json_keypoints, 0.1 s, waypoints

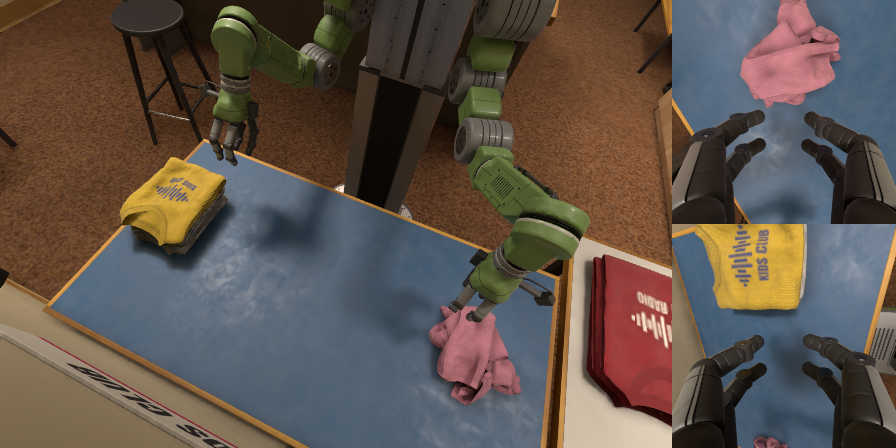R 426 -261 1015, 34 0 -94, -94 -1 -34, 43, tips 19 -30 147, 18 30 147, -18 29 147, -18 -30 147. L 525 343 986, 7 -2 -100, 97 -25 7, 44, tips 18 30 147, 18 -30 147, -18 -30 147, -18 30 147. Base. Camera 858 158 1615, -50 -17 -85, -41 91 6
{"right": {"points": [384.5, -261.2, 1128.0, 455.2, -261.0, 1026.0, 395.9, -261.7, 1004.5], "thumb": [18.8, -29.6, 146.8], "index": [18.4, 29.5, 146.9], "middle": [-18.4, 29.3, 146.9], "ring": [-18.4, -29.5, 146.8]}, "left": {"points": [516.8, 345.7, 1105.5, 555.8, 335.1, 988.1, 494.4, 351.1, 983.5], "thumb": [18.2, 30.0, 146.6], "index": [18.4, -29.6, 146.9], "middle": [-18.4, -29.6, 146.5], "ring": [-18.4, 29.6, 146.5]}, "base": [0.0, 0.0, 0.000]}

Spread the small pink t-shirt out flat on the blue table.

{"right": {"points": [380.1, -252.2, 1128.6, 456.2, -251.8, 1030.6, 398.1, -252.2, 1005.8], "thumb": [18.8, -29.7, 146.8], "index": [18.4, 29.7, 146.9], "middle": [-18.4, 29.5, 146.9], "ring": [-18.4, -29.7, 146.8]}, "left": {"points": [522.9, 353.2, 1102.7, 562.7, 346.1, 985.5, 501.2, 356.9, 980.7], "thumb": [18.2, 29.9, 146.6], "index": [18.4, -29.7, 146.8], "middle": [-18.4, -29.7, 146.5], "ring": [-18.4, 29.7, 146.5]}, "base": [0.2, -0.1, 0.000]}
